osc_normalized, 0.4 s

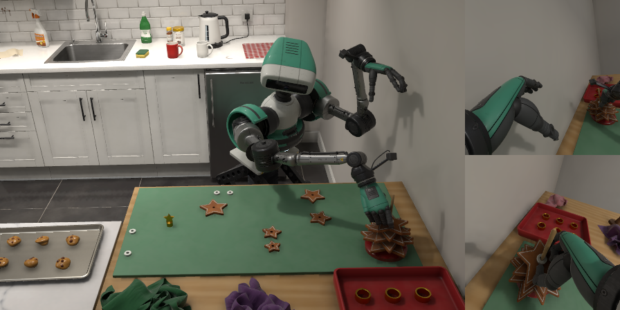R 778 -303 117, 30 30 -91, 70 -71 0, 17, tips 18 25 107, 17 70 108, 6 44 68, -10 42 61, -22 40 55. L 546 4 391, 51 -38 -77, -84 -6 -53, 96, tips 15 12 123, 21 -106 124, 4 -106 125, -12 -107 122, -28 -104 102. Base. Camera 1371 -1542 1093, -63 61 -49, 70 71 -3

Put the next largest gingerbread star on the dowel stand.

[-0.230, -0.184, 0.217, -0.001, 0.000, 0.212, 0.47, -0.009, -0.030, 0.002, -0.003, 0.027, 0.000, 0.000, -0.001, 0.021, 0.001, -0.005, 0.015, 0.000, -0.003, 0.014, 0.000, 0.000, 0.000, 0.000, 0.000, 0.000, -1.00, 0.000, 0.000, 0.000, 0.000, 0.000, 0.000, 0.000, 0.000, 0.000, 0.000, 0.000, 0.000, 0.000, 0.000, 0.000, 0.000, 0.000, 0.000]
